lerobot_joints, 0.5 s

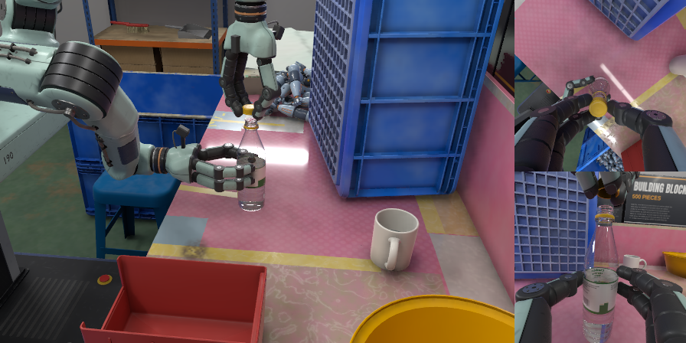R joints 14 79 20 120 38 -132 95, 677 -87 103, 100 0 0, 0 -100 0, 50, tips 0 -36 176, 15 37 178, -15 36 177. L joints -40 66 -29 49 -19 93 137, 685 -92 243, 0 0 -100, 79 -61 0, 19, tips 0 21 176, 15 -22 178, -15 -18 177. Torso joints 499. Camera 792 -991 613, -9 86 -50, 99 10 1
{"right_j1.pos": 14.5, "right_j2.pos": 78.8, "right_j3.pos": 20.3, "right_j4.pos": 120.5, "right_j5.pos": 38.2, "right_j6.pos": -131.9, "right_j7.pos": 95.2, "right_grip.pos": 33, "right_thumb_x.pos": 0.0, "right_thumb_y.pos": -36.3, "right_thumb_z.pos": 176.2, "right_index_x.pos": 15.2, "right_index_y.pos": 36.6, "right_index_z.pos": 177.7, "right_middle_x.pos": -15.2, "right_middle_y.pos": 36.5, "right_middle_z.pos": 177.5, "left_j1.pos": -40.5, "left_j2.pos": 66.1, "left_j3.pos": -29.5, "left_j4.pos": 48.7, "left_j5.pos": -18.7, "left_j6.pos": 92.7, "left_j7.pos": 137.4, "left_grip.pos": 12, "left_thumb_x.pos": 0.0, "left_thumb_y.pos": 20.9, "left_thumb_z.pos": 175.7, "left_index_x.pos": 15.2, "left_index_y.pos": -21.8, "left_index_z.pos": 177.6, "left_middle_x.pos": -15.2, "left_middle_y.pos": -18.4, "left_middle_z.pos": 177.5, "t1.pos": 499.4}

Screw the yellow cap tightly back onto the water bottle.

{"right_j1.pos": 14.5, "right_j2.pos": 78.8, "right_j3.pos": 20.3, "right_j4.pos": 120.5, "right_j5.pos": 38.2, "right_j6.pos": -131.9, "right_j7.pos": 95.2, "right_grip.pos": 23, "right_thumb_x.pos": 0.0, "right_thumb_y.pos": -15.8, "right_thumb_z.pos": 170.8, "right_index_x.pos": 15.2, "right_index_y.pos": 20.7, "right_index_z.pos": 174.3, "right_middle_x.pos": -15.2, "right_middle_y.pos": 21.5, "right_middle_z.pos": 174.0, "left_j1.pos": -40.3, "left_j2.pos": 66.6, "left_j3.pos": -29.4, "left_j4.pos": 48.5, "left_j5.pos": -18.7, "left_j6.pos": 92.8, "left_j7.pos": 137.4, "left_grip.pos": 3, "left_thumb_x.pos": 0.0, "left_thumb_y.pos": -2.1, "left_thumb_z.pos": 165.7, "left_index_x.pos": 15.2, "left_index_y.pos": -1.9, "left_index_z.pos": 169.7, "left_middle_x.pos": -15.2, "left_middle_y.pos": -1.4, "left_middle_z.pos": 170.5, "t1.pos": 499.4}
